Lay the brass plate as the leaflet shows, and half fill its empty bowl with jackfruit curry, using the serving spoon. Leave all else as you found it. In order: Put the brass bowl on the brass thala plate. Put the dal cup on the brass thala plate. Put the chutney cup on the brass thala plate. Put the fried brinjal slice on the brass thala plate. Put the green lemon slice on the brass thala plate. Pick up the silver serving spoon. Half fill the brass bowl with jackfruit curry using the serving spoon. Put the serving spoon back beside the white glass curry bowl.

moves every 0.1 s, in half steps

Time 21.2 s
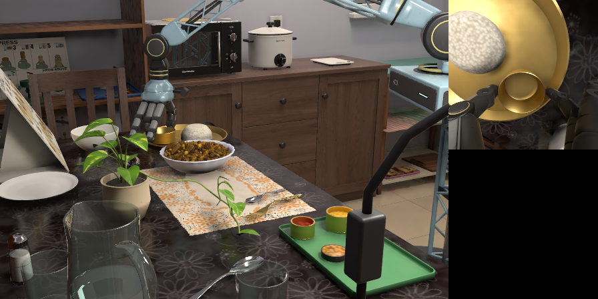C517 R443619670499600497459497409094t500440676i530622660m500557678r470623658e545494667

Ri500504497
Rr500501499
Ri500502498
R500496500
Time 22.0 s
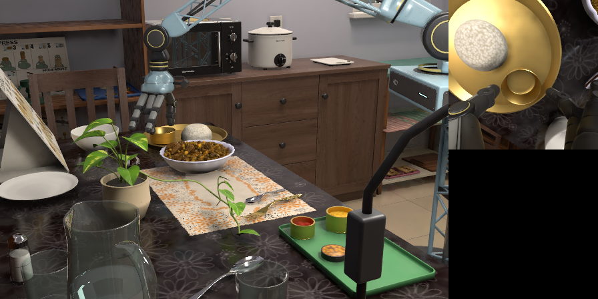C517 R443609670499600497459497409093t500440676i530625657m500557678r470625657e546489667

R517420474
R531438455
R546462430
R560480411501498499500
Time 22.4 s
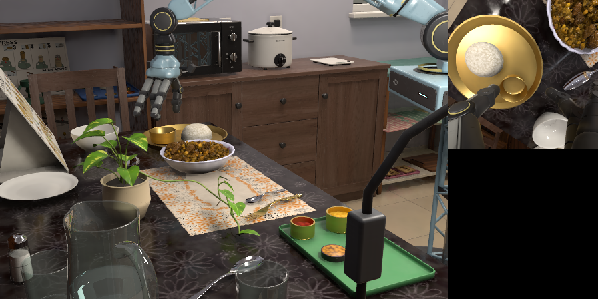C517 R451598658498600498459497409093t500440676i530625657m500557678r470625657e553476663

R572494396
R576498389499498499500
R577498391499498499500
R577498391
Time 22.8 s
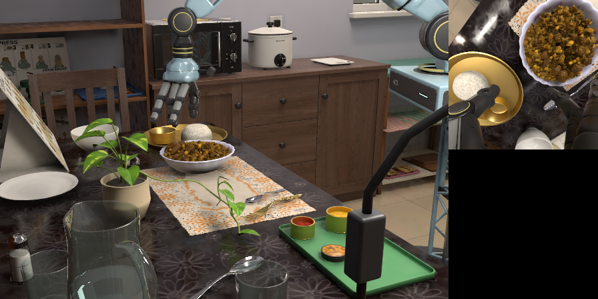C517 R467598636498600498461497408093t500440676i530625657m500557678r470625657e560463652

R577500388
R577500388499498499500
R576500389
R576498389500498497500
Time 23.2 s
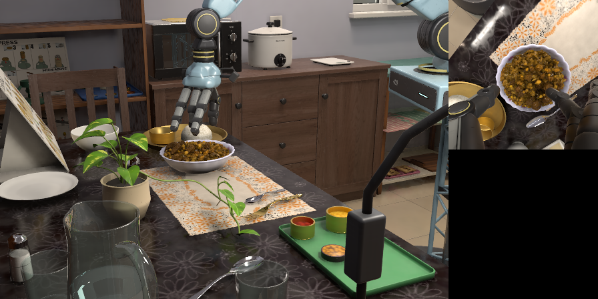C517 R483598612498600498461497408093t500440676i530625657m500557678r470625657e567454641

R576498389501498499500
R577500391500496500500
R577498391
R576498389499498499500
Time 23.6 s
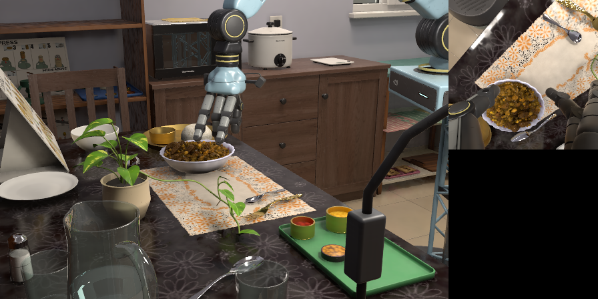C517 R500598588498600498463497407093t500440676i530625657m500557678r470625657e573448628

R576498389
R577500391499498499500
R577500391
R576500389500498500500
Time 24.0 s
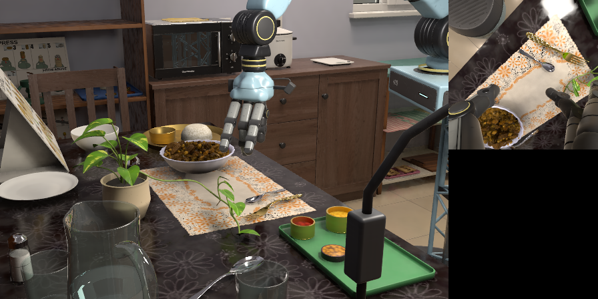C517 R516598565499600498464497407093t500440676i530625657m500557678r470625657e579445616

R576500389
R576498389500498500500
R577498391499498499500
R577500391499496499500
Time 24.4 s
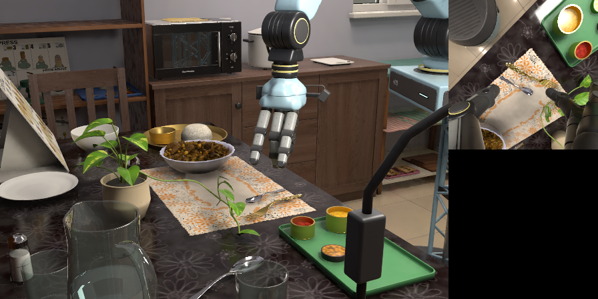C517 R532598542499600498465497406093t500440676i530625657m500557678r470625657e586444603

R576500389
R576504389
R574514393500498500500
R570530401
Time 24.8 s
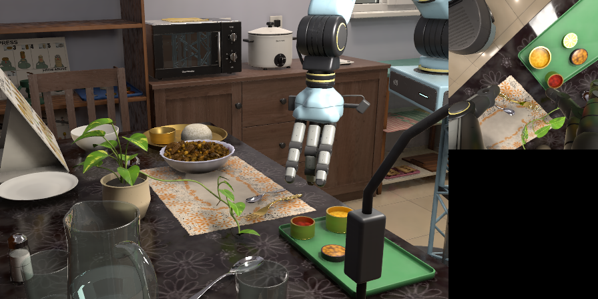C517 R548600519499600498467498406093t500440676i530625657m500557678r470625657e591446589

R558546419
R542554438
R527546462
R517530477
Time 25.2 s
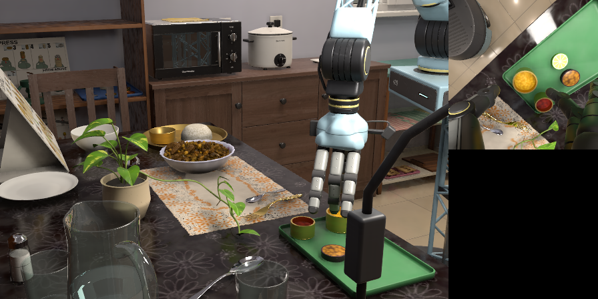C517 R556610507499600498467498406093t500440676i530625657m500557678r470625657e592453576

R507514490
R501504499
hold
R501498501500498500500
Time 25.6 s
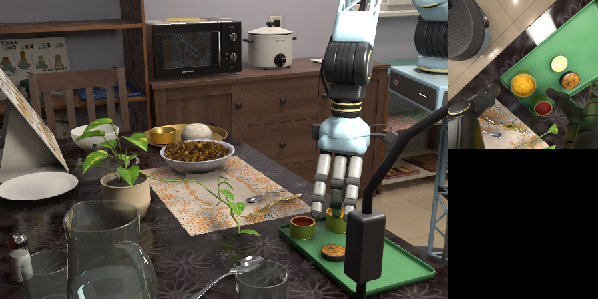C517 R557611506499600498467498406093t500440676i530625657m500557678r470625657e592454575

hold
R500502500t500501500m500498500
R500508500t500505500m500495500
R501516499t500508500m500491500
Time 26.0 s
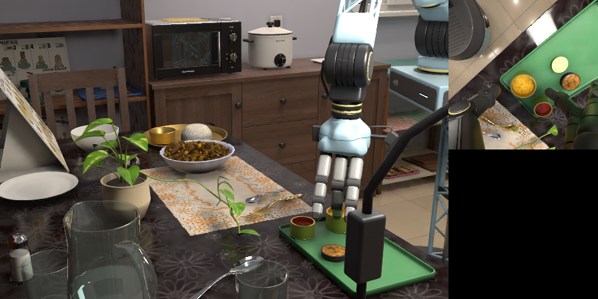C517 R557612506499600498467498405088t500443676i530625657m500553678r470625657e592455574

R501528499t500511500m500495500
R501534499t500504500m500495500
R500530500t500504500m500496500
R500520500t500501500i500499501
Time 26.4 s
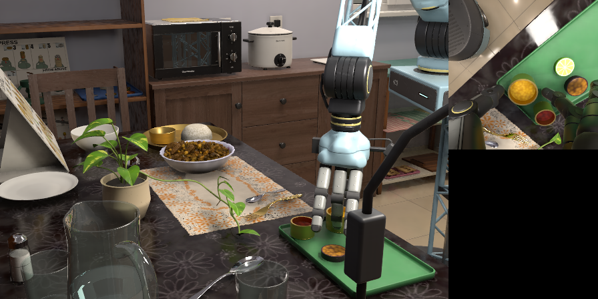C517 R557618505499600498467498405074t500450676i530625657m500547678r470625657e590458571

Rt500505499i500495505m500493499r500495505
Rt500502500i500500499m500499500r500501500
Rt500503500i500500499m500496500r500499500
Rt500501500i500503497m500502500r500502498
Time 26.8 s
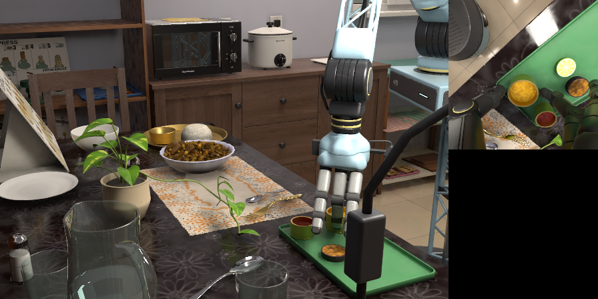C517 R557619506499600498467498405068t500453676i530623658m500543678r470622660e589459571

Rt500502500m500498500
Rt500505500m500495500
Rt500508500m500491500
Rt500510500m500489500
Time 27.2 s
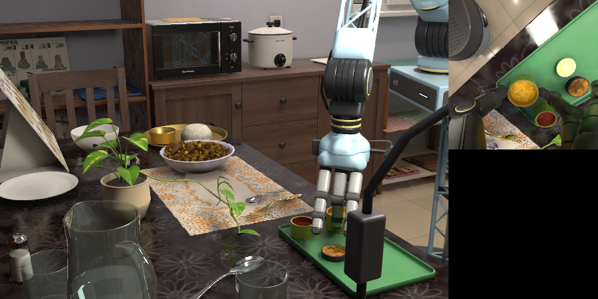C517 R557619506499600498467498405057t500458676i530625656m500538678r470622660e589459571

Rt500507500m500499500
Rt500502499i500498502m500496499r500502498
Rt500503499i500494505m500492498r500497502
Rt500502499i500493506r500494505
R500500500t500505499i500492506m500491498r500494504
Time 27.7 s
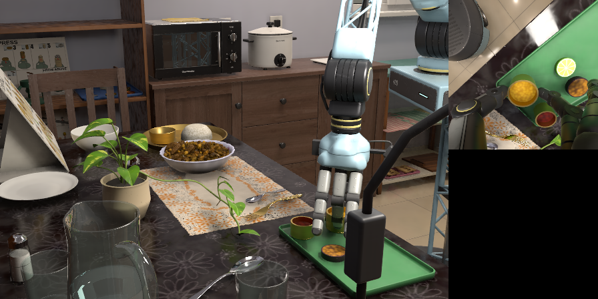C517 R557619506499600498467498405056t500459676i530620660m500538678r470616665e589459571

Ri500492506r500497502
Ri500492506m500492499r500498501
R501496501i500492505
R500484503i500492505r500503498
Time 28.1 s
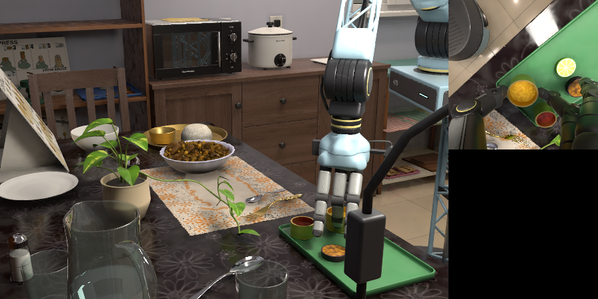C517 R557619506499600498467498405056t500459676i530610668m500537678r470607671e590459571

R499466501i500492505
R499438501
R496416504i500494503
R492408514499502499500
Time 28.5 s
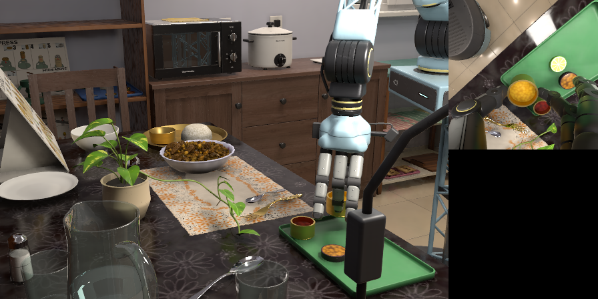C517 R557607506499600498468497405056t500459676i530602673m500537678r470610669e593452576

R482416530499504499500
R468438553500504500500
R455462574501506499500
R444484594501510499500
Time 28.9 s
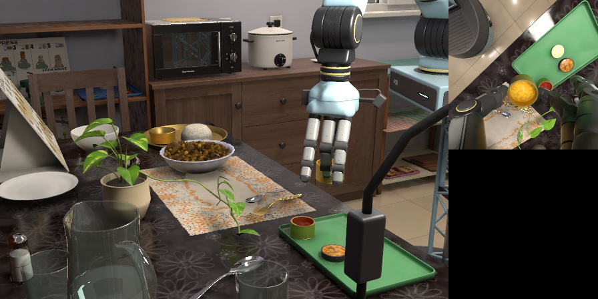C517 R551594516499600497465497407056t500459676i530600674m500537678r470610669e595444588

R434496606500512500500
R433500614500510500500
R431500615501510499500
R430500614501510499500
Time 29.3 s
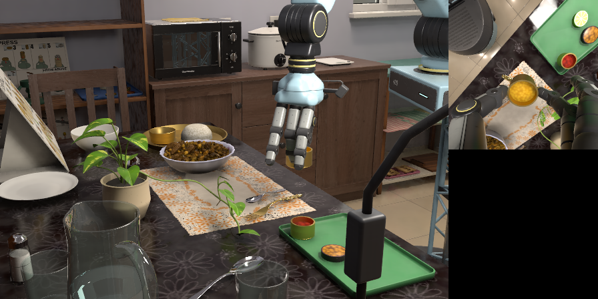C517 R537594539499600497457497410056t500459676i530600674m500537678r470610669e591441601

R430498614500510500500
R431498615501512501500
R433498614501512501500
R433500614501510499500
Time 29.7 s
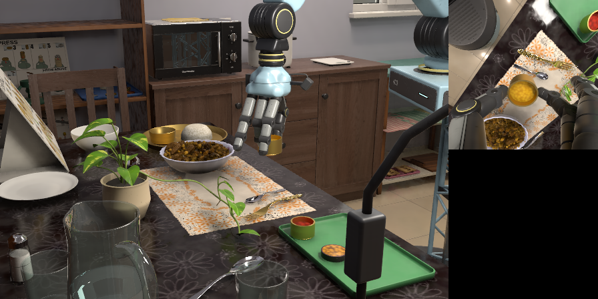C517 R522593563499600497450497413056t500459676i530600674m500537678r470610669e586440612

R431500615501510499500
R431500615501512501500
R431498612501512501500
R433498614500510500500
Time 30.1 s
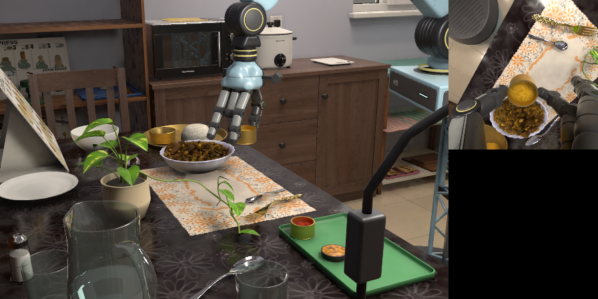C517 R507594587499600498443498418056t500459676i530600674m500537678r470610669e581442624

R431500615500510500500
R431500615501512501500
R431500612501512501500
R431500612501510501500
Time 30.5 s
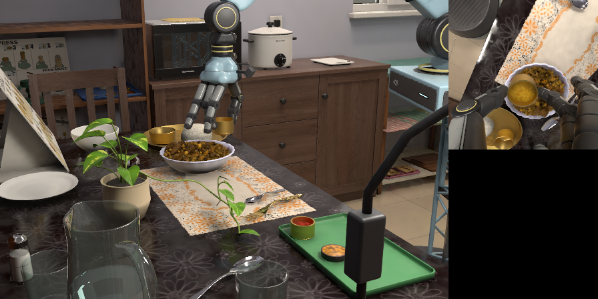C517 R493594611499600498437498422056t500459676i530600674m500537678r470610669e575446635

R431500615500510500500
R431498615500510500500
R431500615501512501500
R431500612500512503500
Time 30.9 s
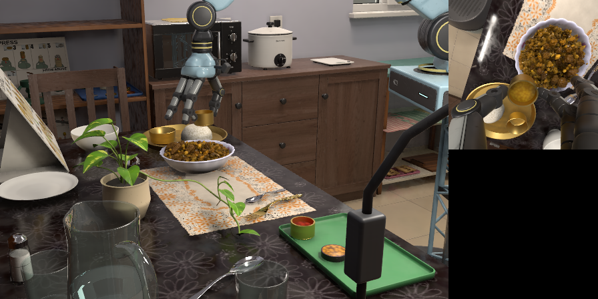C517 R478594636499600498431498427056t500459676i530600674m500537678r470610669e568453646

R431500612500510503500
R431500615501510501500
R433500614501510501500
R431500612501512501500
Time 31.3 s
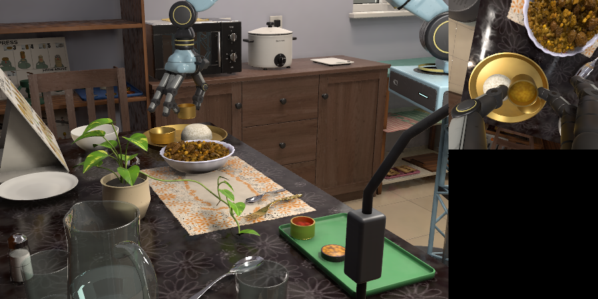C517 R463594660499600498426498433056t500459676i530599674m500537678r470610669e561462657

R433502614501512501500
R433514611500510500500
R437530604500508503500
R450546585500508503500
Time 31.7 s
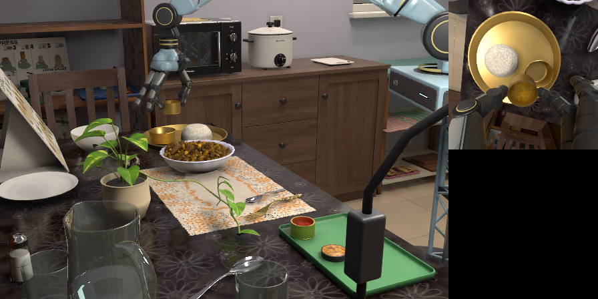C517 R449597683499600498421498439056t500459676i530600674m500537678r470610669e553478667

R464552562501506501500
R475544540501504501500
R483530523
R493512510
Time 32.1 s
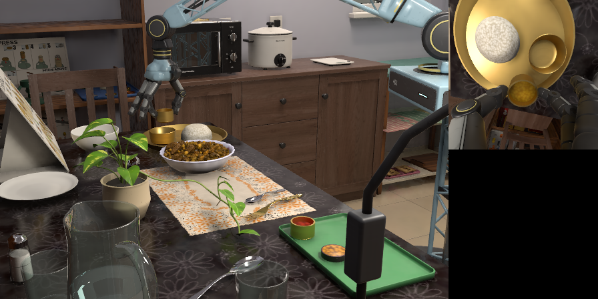C517 R443606693499600498419498441056t500459676i530599674m500537678r470610669e547490672

hold
hold
hold
hold
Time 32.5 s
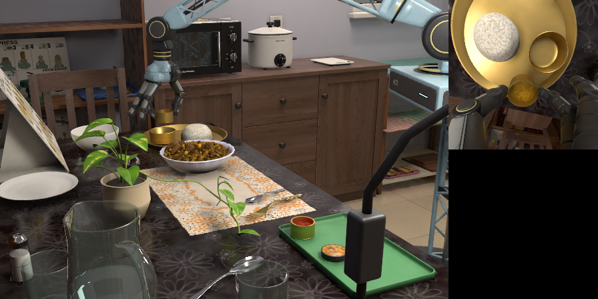C517 R443607694498600499419498441056t500459676i530599674m500537678r470610669e547490672

R500508500
R501522501
R501538501
R501544501
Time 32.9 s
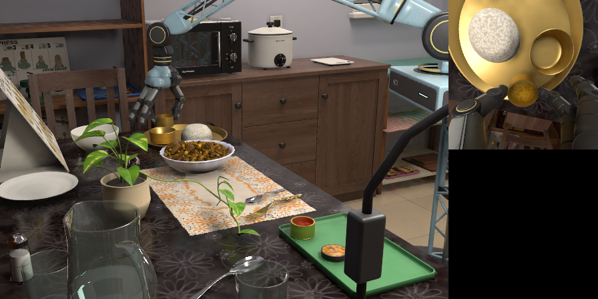C517 R443612694498600498419498441056t500459676i530599674m500537678r470610669e546493672

R500540500
R500528500
R501514499
hold
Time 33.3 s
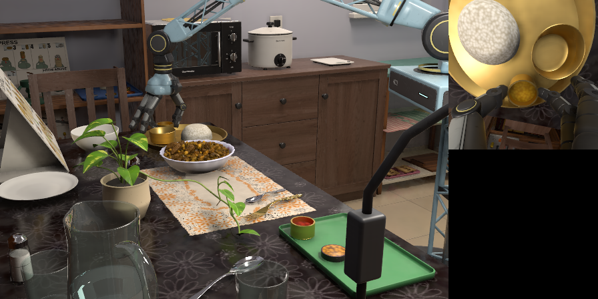C517 R443618694498600499419498441056t500459676i530599674m500537678r470610669e545496673

hold
hold
R501500501
R500504503
R499508501
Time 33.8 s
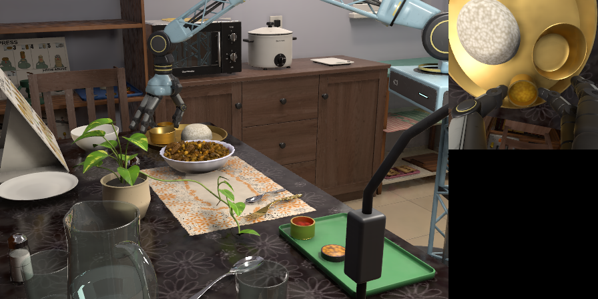C517 R443618694498600499419498441056t500459676i530599674m500537678r470610669e545496673

R500508500
R500498500
hold
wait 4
R501500499r500501499
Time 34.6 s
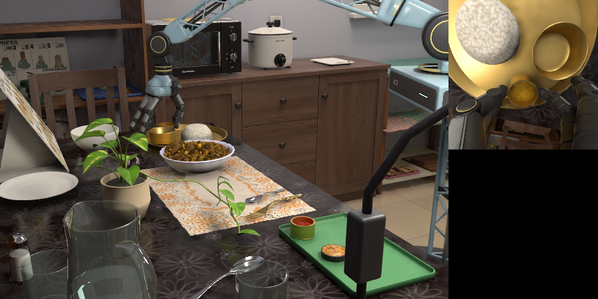C517 R443619694498600499419497441055t500459676i530599674m500537678r470610669e545497673

Rt500502500m500497500
Rt500499500m500501500r500501500
hold
Rt500499500
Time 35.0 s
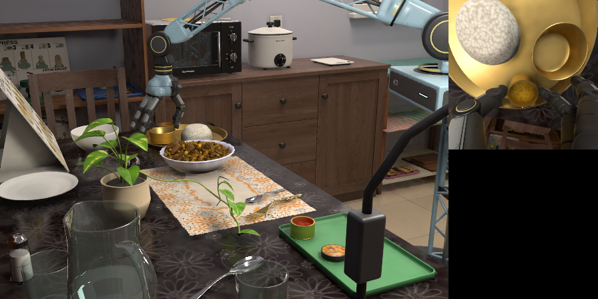C517 R443619694498600499419497441058t500457676i530599674m500539678r470608670e545497673

Rt500499500m500501500r500501500
Rt500498500m500502500r500501500
Rt500495500m500504500
Rt500496500
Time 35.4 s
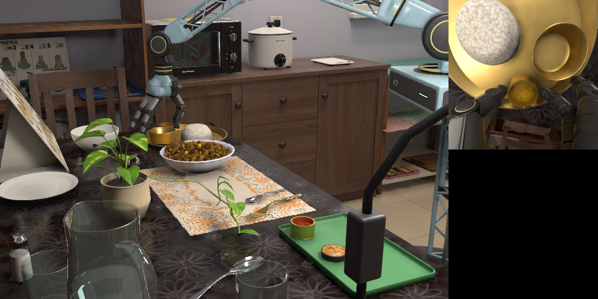C517 R443619694498600499419498441062t500456676i530599674m500540678r470610669e545497673

Rt500498500i500512493m500503500r500507495
Rt500501500i500515491r500510493
R500498500t500501500i500515490r500511491
Ri500512492r500506495
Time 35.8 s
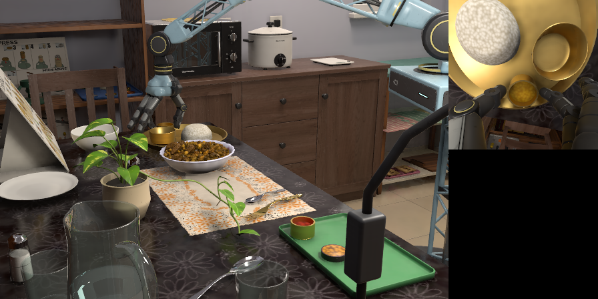C517 R443619694498600499419498441066t500454676i530613665m500543678r470617663e545497673

Ri500509494r500505496
Ri500507495r500505496
Rr500505496
Ri500502498r500503497
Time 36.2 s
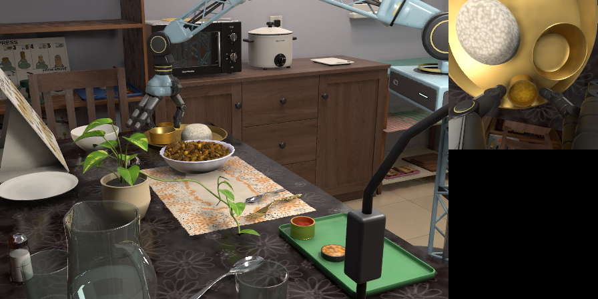C517 R443618694498600499419498441066t500454676i530624658m500543678r470623659e545497673

hold
R500490500
R500474500i500503497
R500446497
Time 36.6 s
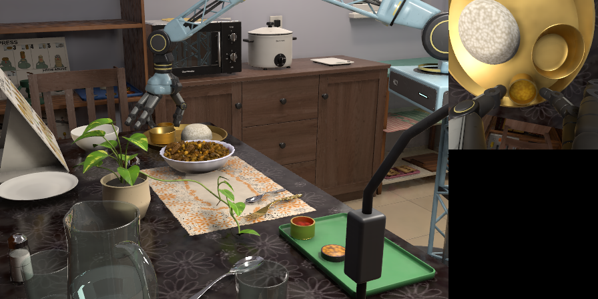C517 R443616694498600499419497441066t500454676i530622659m500543678r470624657e545495673

R501420496
R506404489
R511406480
R520426457499496499500
